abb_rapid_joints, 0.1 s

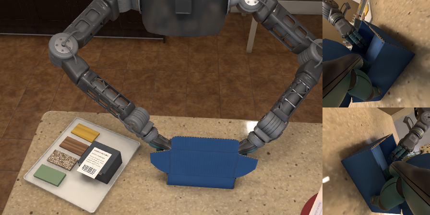R joints 81 35 -114 96 72 -16 -37, 543 -28 38, 50 6 -87, -12 99 0, 4, tips 15 40 123, 23 60 124, 5 58 124, -10 43 56. L joints 36 57 -58 99 85 -38 -79, 547 216 39, 51 -1 -86, 3 100 1, 4, tips 15 -43 124, 23 -63 123, 6 -62 124, -10 -43 56. Torso joints 485. Base. Camera 1265 29 1150, -67 -7 -74, -8 100 -2
T_ROB_R: MoveAbsJ [80.6,34.5,-114.1,95.5,72.4,-15.6,-36.7], vmax, fine, tool0;
T_ROB_R: g_MoveTo 4.1;
T_ROB_R: Set_thumb [15.4,40.2,123.4];
T_ROB_R: Set_index [23.2,60.4,123.7];
T_ROB_R: Set_middle [5.2,58.2,124.0];
T_ROB_R: Set_ring [-10.4,43.2,55.6];
T_ROB_L: MoveAbsJ [36.3,56.6,-57.6,98.9,85.3,-38.1,-78.9], vmax, fine, tool0;
T_ROB_L: g_MoveTo 4.1;
T_ROB_L: Set_thumb [15.0,-43.1,123.6];
T_ROB_L: Set_index [23.2,-62.6,123.3];
T_ROB_L: Set_middle [6.5,-61.8,123.7];
T_ROB_L: Set_ring [-10.1,-43.3,56.0];
Set_torso [484.6];
Set_base [0.0,0.0,0.0];

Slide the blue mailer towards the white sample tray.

T_ROB_R: MoveAbsJ [80.1,34.5,-113.9,95.7,71.5,-15.6,-36.0], vmax, fine, tool0;
T_ROB_R: g_MoveTo 0.0;
T_ROB_R: Set_thumb [17.7,63.3,113.3];
T_ROB_R: Set_index [22.2,52.9,120.7];
T_ROB_R: Set_middle [5.0,48.1,119.1];
T_ROB_R: Set_ring [-10.4,43.0,55.7];
T_ROB_L: MoveAbsJ [36.0,56.5,-57.7,99.1,85.4,-37.9,-78.8], vmax, fine, tool0;
T_ROB_L: g_MoveTo 0.0;
T_ROB_L: Set_thumb [18.4,-68.2,111.5];
T_ROB_L: Set_index [22.6,-57.7,121.9];
T_ROB_L: Set_middle [5.8,-51.8,119.5];
T_ROB_L: Set_ring [-10.0,-42.8,56.4];
Set_base [33.3,0.0,-0.1];
